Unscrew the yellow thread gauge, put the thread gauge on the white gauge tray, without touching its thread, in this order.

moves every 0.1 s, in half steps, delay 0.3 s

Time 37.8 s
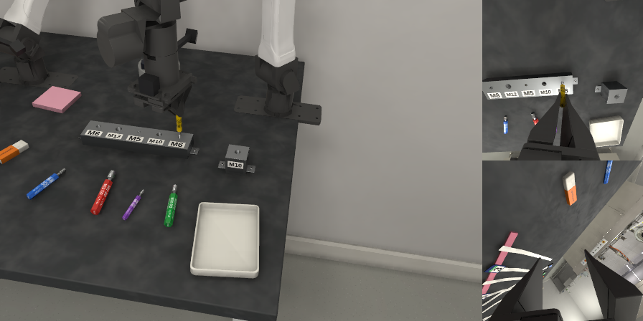C541 R372621431493563423568446450075 L480628428504600500594497466008

L499490497492368499500
L499490496491384501500
L499490496493408502500
L502488494495444503500
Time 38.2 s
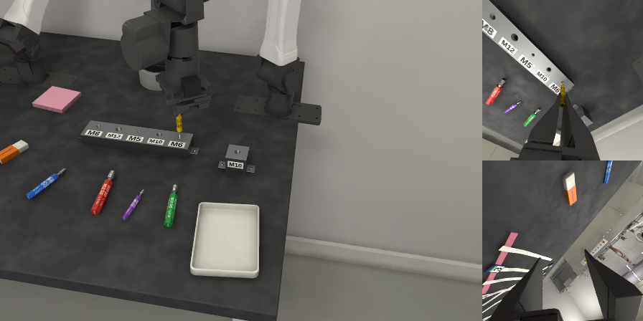C541 R372621431493563423568446450075 L479628429505600501586495551008

L504488495496474501500
hold
hold
L501492496495500503517
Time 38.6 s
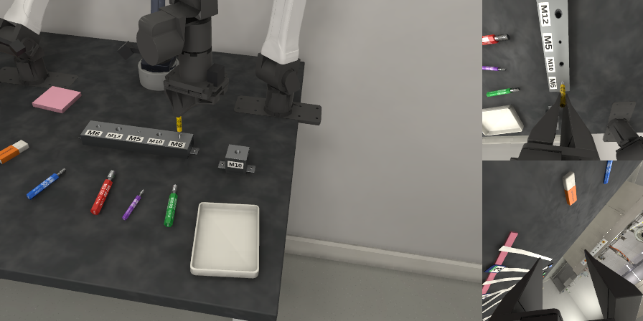C541 R372621431493563423568446450075 L479628428505600502540496592008

L501496498
L503498497497502501500
L503502499498512499500
L504500501500546500500
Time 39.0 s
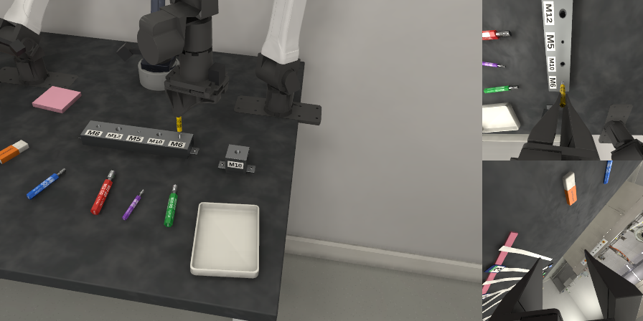C541 R372621431493563423568446450075 L479628428505600502538496593008

L504500501502580501500
L502500501504612499500
L501500496504624499500
L502498494504630501500
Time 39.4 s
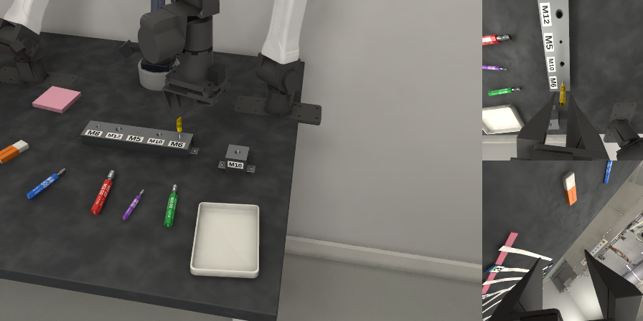C541 R372621431493563423568446450075 L479628428504600500547498588025

L502498494504634501500
L501498496504634501500
L499500496504634501500
L500500494504634501500
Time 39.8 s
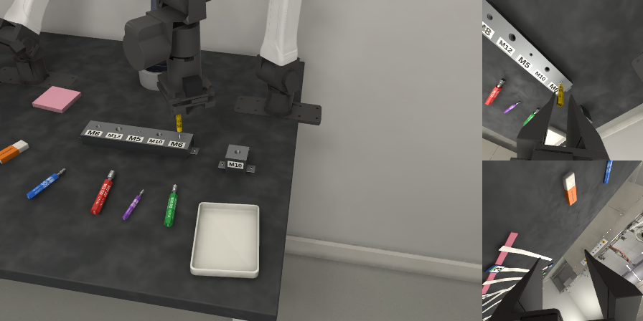C541 R372621431493563423568446450075 L480628429504600501596496529025

L500500494504634499500
L498498493504634499500
L497498495506634500500
L497500495506634500500
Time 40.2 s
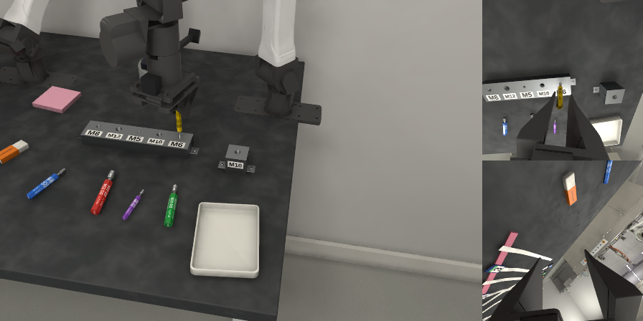C541 R372621431493563423568446450075 L481628429504600500583497444025

L497500497506634500500
L498500499506634500500
L498500499506634502500
L498502499506636500500
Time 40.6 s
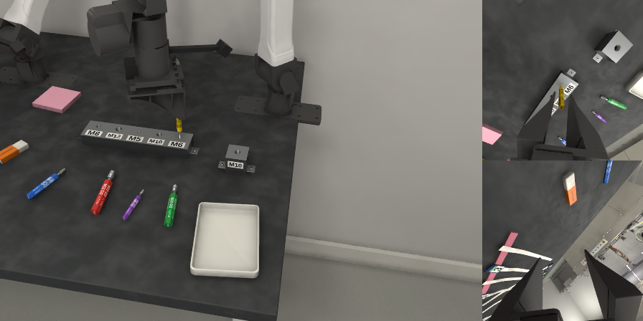C541 R372621431493563423568446450075 L481627428504600500510500400025

L497502501506630500500
L497502501506614500500
L499500504504592501475
L498500506502556501500
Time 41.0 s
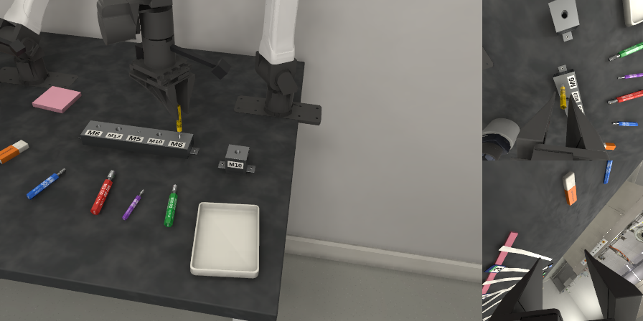C541 R372621431493563423568446450075 L481628427504600500429503429025

hold
L505500504503506499500
L505500504503496499500
L504500506500462500500
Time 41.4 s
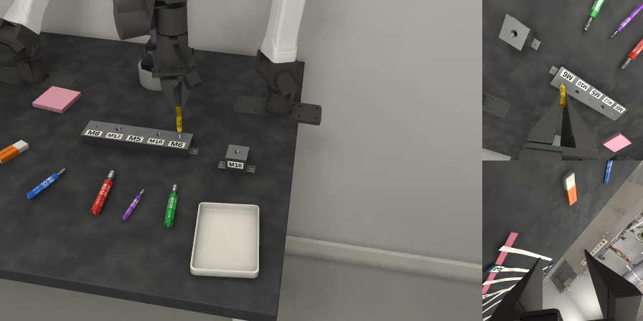C541 R372621431493563423568446450075 L479628427504600499401503484008

L505498504498422499500
L508498503497390497500
L507498504496372499500
L506500508496366499500
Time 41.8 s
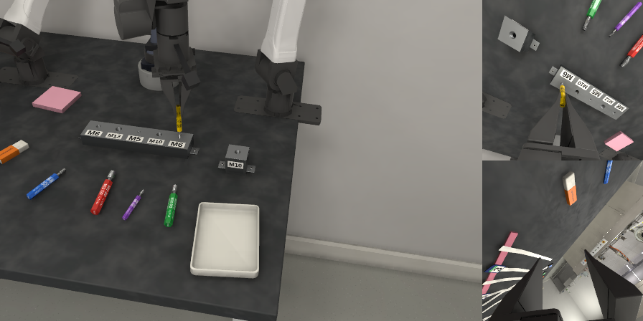C541 R372621432493563423567446450075 L479628427503600499402503478008

L506500508497364501500
L504500508496364499500
L504500508496362499500
L502502507496362499500
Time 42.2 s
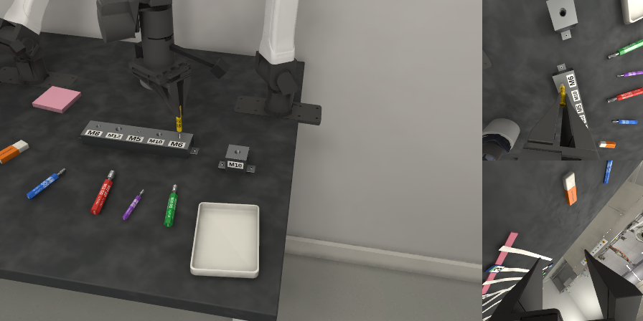C541 R372621431493563423568446450075 L480627427504600499437502422008

L502502507496362501500
L502502507496362499500
L500500506498364499500
L501500504496364499500
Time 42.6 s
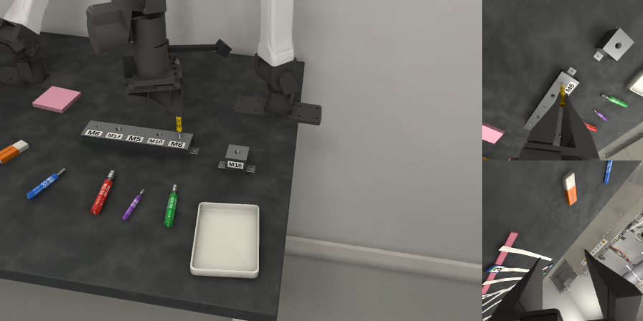C541 R372621431493563423568446450075 L480627428504600499531498405008

L499498502496364499500
L499496502494364500500
L498496499494364500500
L498494499494364500500
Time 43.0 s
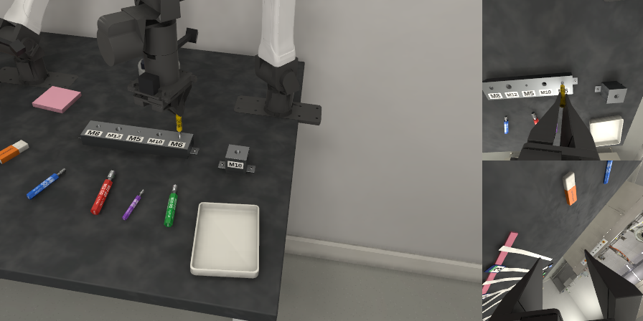C541 R372621431493563423568446450075 L480627428504600500594496465008

L499496497494366500500
L501498498496384499500
L503498499498408499500
L504500499498444499500
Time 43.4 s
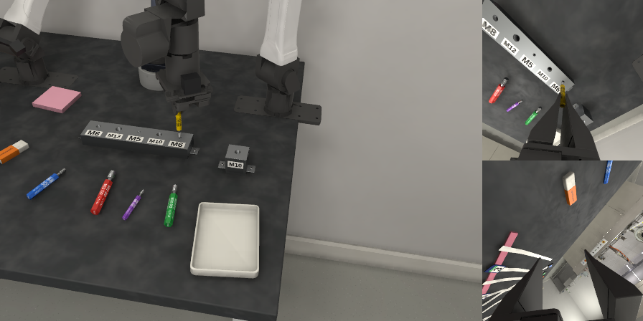C541 R372621431493563423568446450075 L479627428504600500586497551008

L504500501498474499500
hold
hold
L503488499499504504500
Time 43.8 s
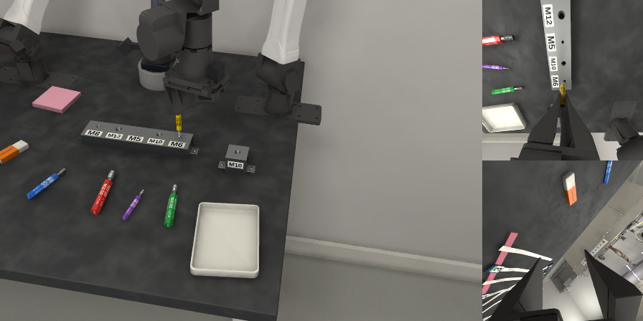C541 R372621431493563423568446450075 L479627428504600500540498592008

L504476495495510509500
L504466487486524516500
L508464475476534522500
L513466460466544525500
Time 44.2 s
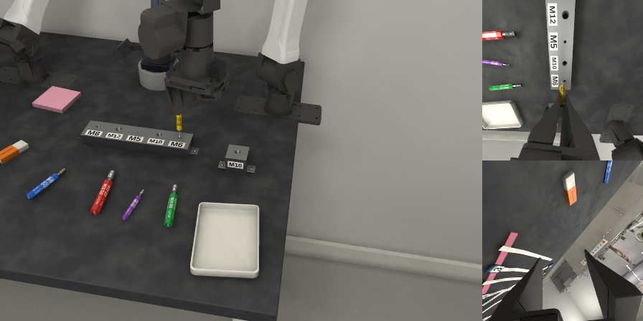C541 R372621431493563423568446450075 L479626428504600500537499593008

L519472449461550523500
L527478437456552517500
L533482427452552511500
L538488418448550504500
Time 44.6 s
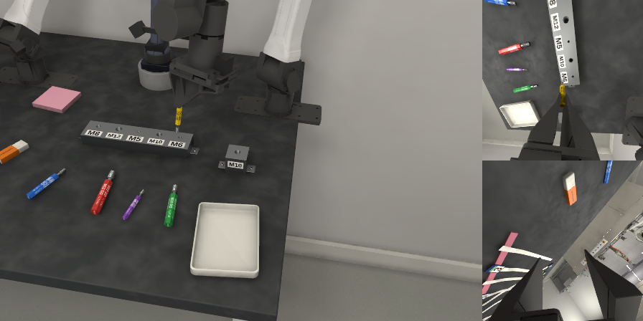C541 R372621431493563423568446450075 L480620423490599487555517582008

L542494413446546497500
L543500409444544490500
L544506405442542483500
L545512403443540475500
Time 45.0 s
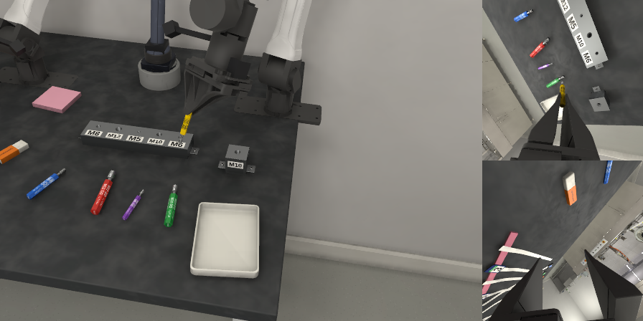C541 R372621431493563423568446450075 L486617410474590464575542551008

L547518404446536467500
L545528410451534463500
L543534415455530458500
L537536428463524458500
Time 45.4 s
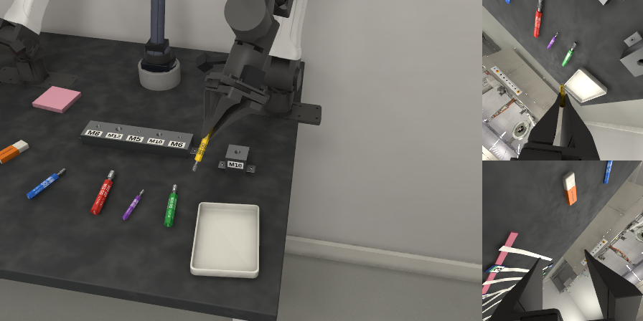C541 R372621431493563423568446450075 L494618392470575441589545512008

L530532442471520461500
L522526459479514468500
L516520472485510474500
L512514483492504485500
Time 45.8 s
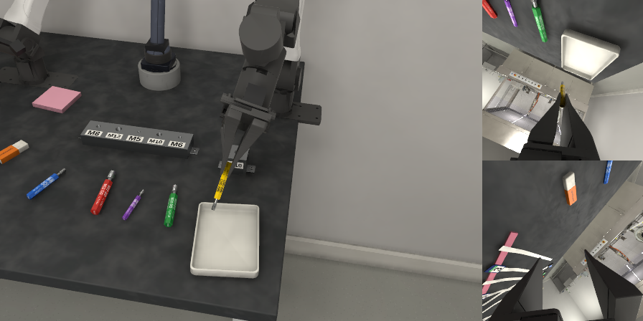C541 R372621431493563423568446450075 L502623376475563426597519483008

hold
hold
hold
L499518497505500497509
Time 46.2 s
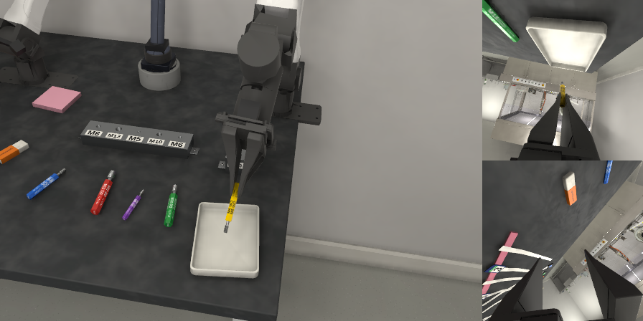C541 R372621431493563423568446450075 L505627370479559422597501475008

L496532494510500495500
L494546492515500494509
L494546492514500496509
L496538492512500496500
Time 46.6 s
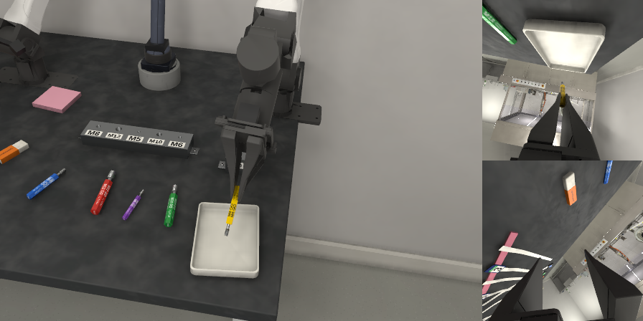C541 R372621431493563423568446450075 L505629370480561423597500475008

L497530495509500497509
L499522497507500498500
L499518502509500499500
L500514506509500497500
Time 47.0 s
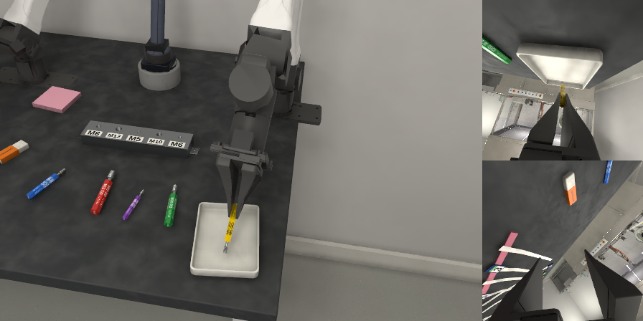C541 R372621431493563423568446450075 L505638369482569430597500475009

L500520513514500496509
L504526518519500494500
L506532521523500493500
L506532521523500493500
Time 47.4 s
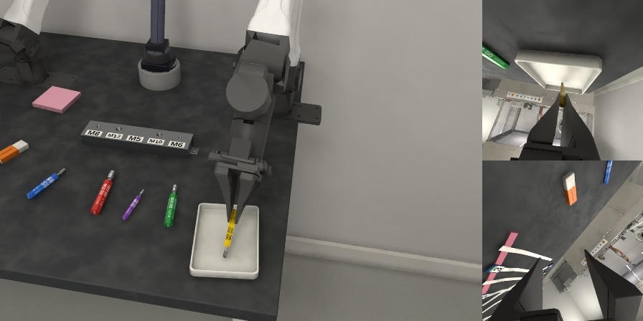C541 R372621431493563423568446450075 L505640369483572432597500475009

L504532518523500495500
L504532518523500495500
L501528515521500494500
L503524511518500496500
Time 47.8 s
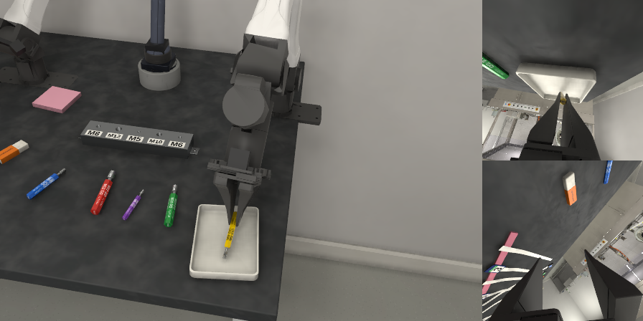C541 R372621431493563423568446450075 L505644372485579441597500475009

L503522509516500497500
L499518508512500496500
L503520509511500497500
L504520512
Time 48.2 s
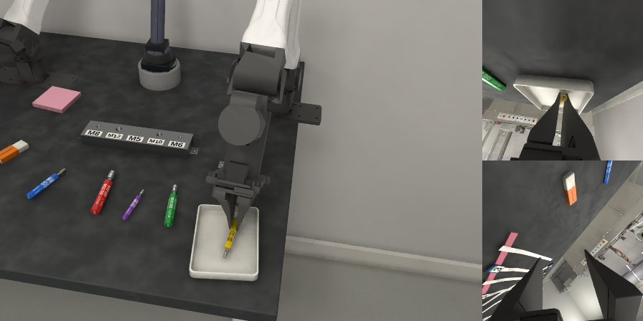C541 R372621431493563423568446450075 L506647373487585450597500475009

hold
L504520514509500497500
hold
hold
hold
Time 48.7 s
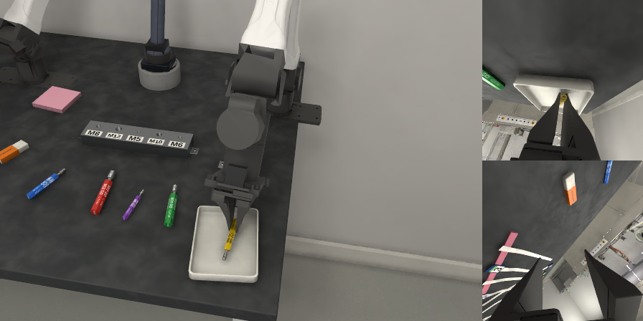C541 R372621431493563423568446450075 L505647373487586451597500475009

L503514516509500499510
L503506516509500499509
L503506516
L504504514505500497500
L502496513501500498500
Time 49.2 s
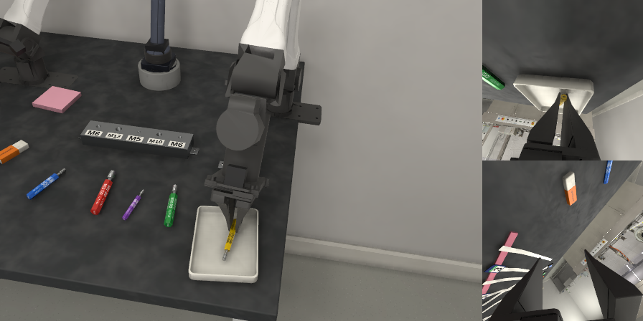C541 R372621431493563423568446450075 L505647372487586451597500475016

L506484515493500502508
L505460516482500504500
L503438518470500507531
L505424516461500510500
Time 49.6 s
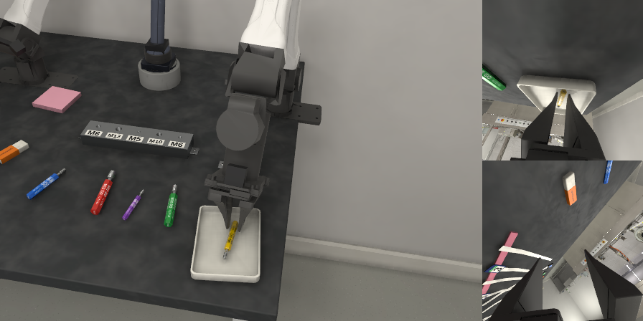C541 R372621431493563423568446450075 L505647373488587452597500475018

L504418518458500511527
L504428520463500509500
L505440516470500507500
L503466511482500504500
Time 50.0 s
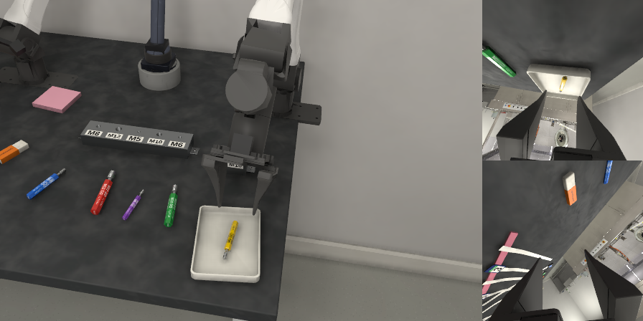C541 R372621431493563423568446450075 L506637376484577438597500475055

hold
L501498504
hold
hold
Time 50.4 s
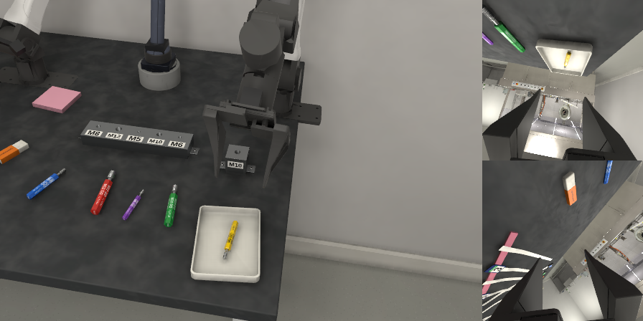C541 R372621431493563423568446450075 L507625379480562424597500475075

hold
hold
hold
hold
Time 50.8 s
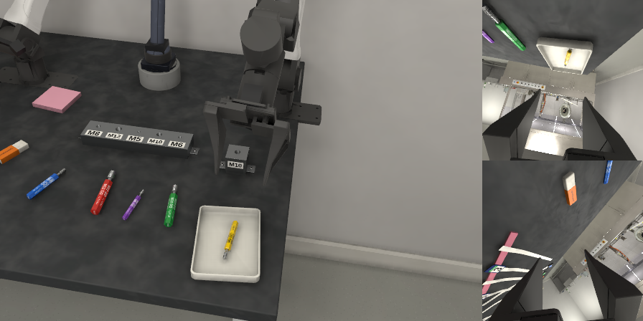C541 R372621431493563423568446450075 L507625379480561423597500475075

hold
hold
hold
hold
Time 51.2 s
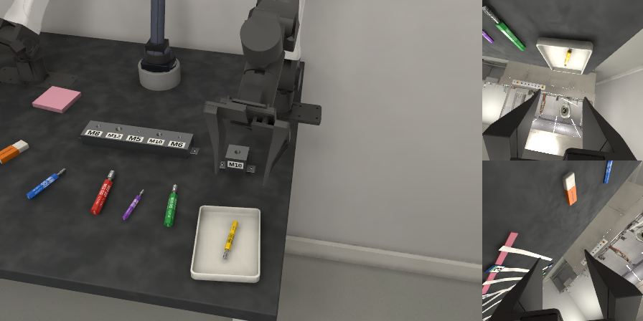C541 R372621431493563423568446450075 L507625379480561423597500475075

hold
hold
hold
hold
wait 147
done
